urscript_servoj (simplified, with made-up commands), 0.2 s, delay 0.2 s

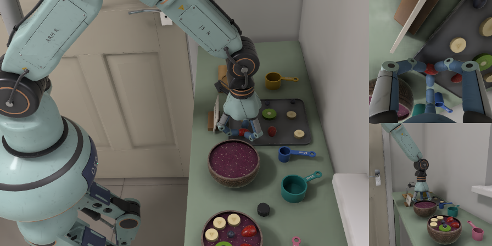R joints 0 35 100 0 37 -5, 499 -3 877, 1 0 -100, 100 8 1, 19, tips 0 -18 131, 16 9 132, -15 8 132. Torso joints 281. Camera 389 -707 1641, -4 71 -70, 99 -5 -11
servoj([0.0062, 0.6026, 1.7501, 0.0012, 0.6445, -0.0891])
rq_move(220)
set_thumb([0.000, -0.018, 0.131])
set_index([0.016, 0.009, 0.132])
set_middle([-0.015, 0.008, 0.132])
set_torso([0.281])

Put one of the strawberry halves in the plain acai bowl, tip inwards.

servoj([0.1069, 0.4830, 1.7707, 0.1396, 0.7890, 0.0073])
rq_move(247)
set_thumb([0.000, -0.015, 0.130])
set_index([0.009, 0.007, 0.128])
set_middle([-0.009, 0.005, 0.128])
